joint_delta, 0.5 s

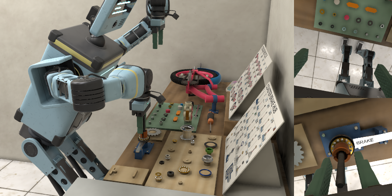R joints 132 51 -98 132 -84 86 -101, 382 -196 89, 0 0 -100, 1 -100 0, 38. L joints 156 47 -78 113 -50 113 -103, 354 213 354, 0 0 -100, 0 -100 0, 110. Torso joints 363. Base. Camera 715 -1389 627, -24 92 -32, 97 25 -1

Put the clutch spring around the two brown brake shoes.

R571477544435600554464500 L498500499501498499499500 T501 B500500500
